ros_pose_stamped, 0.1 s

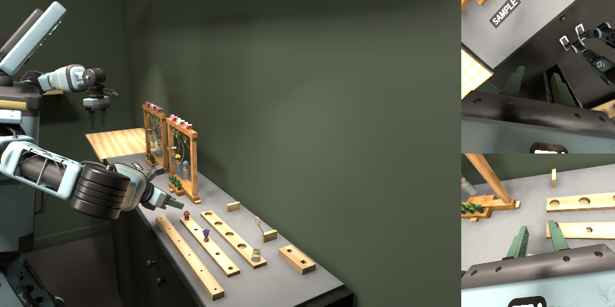R 473 -218 81, 81 18 -56, 21 -98 -2, 38. L 348 362 236, -1 -1 -100, -76 -65 2, 51. Base. Camera 107 -1226 602, 47 83 -31, 87 -49 1
right_pose: {position: {x: 0.4726, y: -0.2175, z: 0.0808}, orientation: {x: -0.878, y: -0.090, z: -0.466, w: 0.056}}
right_gripper: {position: 0.0381}
left_pose: {position: {x: 0.3475, y: 0.3615, z: 0.2363}, orientation: {x: 0.907, y: -0.420, z: -0.003, w: 0.009}}
left_gripper: {position: 0.0505}
base: {forward: 0.0000, left: 0.0000, turn_left: 0.000}

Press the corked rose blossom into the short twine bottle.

right_pose: {position: {x: 0.4645, y: -0.2436, z: 0.0722}, orientation: {x: -0.877, y: -0.105, z: -0.465, w: 0.059}}
left_pose: {position: {x: 0.3477, y: 0.3619, z: 0.2361}, orientation: {x: 0.907, y: -0.420, z: -0.002, w: 0.009}}
base: {forward: 0.0002, left: 0.0000, turn_left: 0.000}
